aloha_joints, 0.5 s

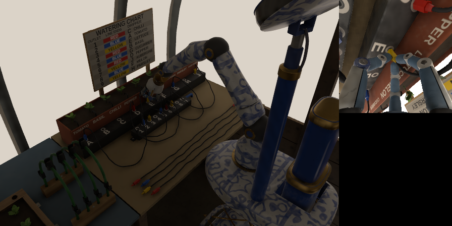R joints 3 36 3 95 -5 16 3, 688 -6 103, 54 0 -84, 84 0 54, 9, tips 0 -18 147, 10 4 143, -8 3 143. Torso joints 489. Base. Camera -322 887 1037, 55 -57 -62, -73 -68 -1
[0.049, 0.627, 0.051, 1.666, -0.087, 0.282, 0.059, 0.06, 0.000, -0.018, 0.147, 0.010, 0.004, 0.143, -0.008, 0.003, 0.143, 0.489, 0.000, 0.000, 0.000]

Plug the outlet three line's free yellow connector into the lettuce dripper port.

[0.040, 0.679, 0.042, 1.666, -0.089, 0.237, 0.064, 0.00, 0.000, -0.019, 0.147, 0.001, 0.000, 0.139, 0.002, -0.001, 0.138, 0.489, 0.000, 0.000, 0.000]
